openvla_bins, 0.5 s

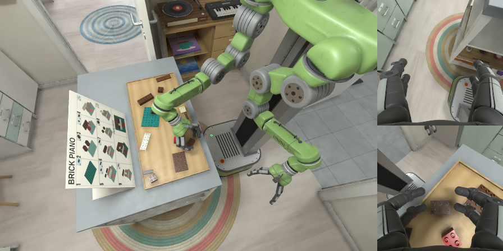R 25 83 839, 54 67 52, -52 74 -41, 53, tips 18 -35 135, 18 35 134, -18 35 135, -18 -35 135. L 350 290 807, -46 67 58, -55 -73 41, 126, tips 18 74 147, 18 -74 147, -18 -74 147, -18 74 147. Base. Camera 835, 1 -48 -88

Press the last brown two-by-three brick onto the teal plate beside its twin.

129 135 142 128 129 127 94 128 131 125 128 124 125 128 124 125 128 132 125 128 128 128 128 128 128 255 128 128 128 128 128 128 128 128 128 128 128 128 128 128 128
